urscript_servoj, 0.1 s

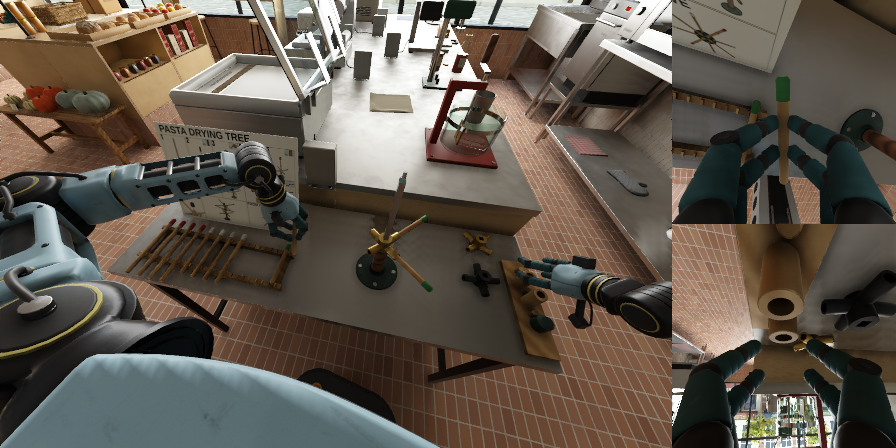R joints 97 76 -123 106 65 -22 -64, 556 -333 869, 65 23 -72, -34 94 0, 45, tips 18 -31 131, 19 31 131, -19 30 131, -19 -30 131. L joints 66 77 -74 123 -98 77 -18, 414 265 900, 12 -14 -98, 43 -89 18, 5, tips 19 10 131, 19 -11 131, -19 -11 131, -19 10 131. Torso joints 678. Base. Camera 124 28 1372, 58 24 -78, 37 -93 0
servoj([1.6897, 1.3343, -2.1395, 1.8427, 1.1324, -0.3860, -1.1256]) # right
rq_move(151) # right
set_thumb([0.018, -0.031, 0.131]) # right
set_index([0.019, 0.031, 0.131]) # right
set_middle([-0.019, 0.030, 0.131]) # right
set_ring([-0.019, -0.030, 0.131]) # right
servoj([1.1577, 1.3356, -1.2910, 2.1539, -1.7035, 1.3355, -0.3082]) # left
rq_move(244) # left
set_thumb([0.019, 0.010, 0.131]) # left
set_index([0.019, -0.011, 0.131]) # left
set_middle([-0.019, -0.011, 0.131]) # left
set_ring([-0.019, 0.010, 0.131]) # left
set_torso([0.678])
set_base([0.000, 0.000, 0.0000])

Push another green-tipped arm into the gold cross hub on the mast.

servoj([1.6900, 1.3357, -2.1397, 1.8435, 1.1332, -0.3853, -1.1270]) # right
rq_move(152) # right
set_middle([-0.019, 0.031, 0.131]) # right
servoj([1.1793, 1.1938, -1.2625, 2.1049, -1.7760, 1.2997, -0.0459]) # left
rq_move(255) # left
set_thumb([0.019, -0.012, 0.118]) # left
set_index([0.019, 0.021, 0.110]) # left
set_middle([-0.019, 0.020, 0.111]) # left
set_ring([-0.019, -0.020, 0.111]) # left
